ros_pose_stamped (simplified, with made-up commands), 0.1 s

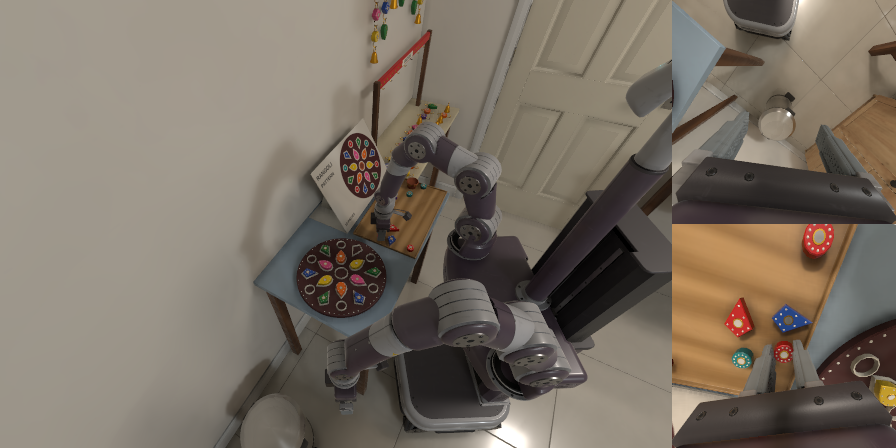R 303 -384 29, 1 -1 -100, 8 100 -1, 27. L 467 194 134, 0 0 -100, 0 100 0, 94. Base. Camera 455 405 1030, 2 -65 -76, -100 2 -5
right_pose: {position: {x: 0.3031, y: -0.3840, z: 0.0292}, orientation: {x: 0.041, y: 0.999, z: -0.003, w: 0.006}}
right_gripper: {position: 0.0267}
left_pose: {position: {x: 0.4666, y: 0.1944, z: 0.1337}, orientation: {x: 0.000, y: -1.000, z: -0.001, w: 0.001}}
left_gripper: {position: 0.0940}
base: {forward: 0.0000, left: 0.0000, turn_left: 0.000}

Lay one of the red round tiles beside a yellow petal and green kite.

right_pose: {position: {x: 0.3050, y: -0.3812, z: 0.0502}, orientation: {x: 0.041, y: 0.999, z: -0.003, w: 0.005}}
right_gripper: {position: 0.0000}
left_pose: {position: {x: 0.4663, y: 0.1946, z: 0.1339}, orientation: {x: 0.000, y: -1.000, z: 0.000, w: 0.001}}
base: {forward: 0.0001, left: 0.0000, turn_left: 0.001}
